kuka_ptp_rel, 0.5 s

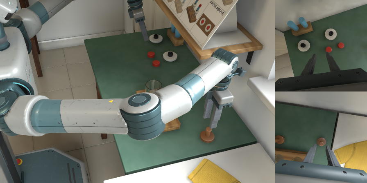R joints 110 35 -108 69 -73 90 -149, 729 -309 898, 0 0 -100, 1 -100 0, 41. L joints 97 52 -83 100 86 -88 38, 676 315 893, 28 -6 -96, -17 -98 1, 44. Torso joints 520. Base. Camera 251 -992 1720, 21 72 -66, 96 -27 1

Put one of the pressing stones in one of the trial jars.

L: PTP_REL {A1 -0.84, A2 -4.18, A3 -0.48, A4 -16.39, A5 1.18, A6 -2.51, A7 -12.38}
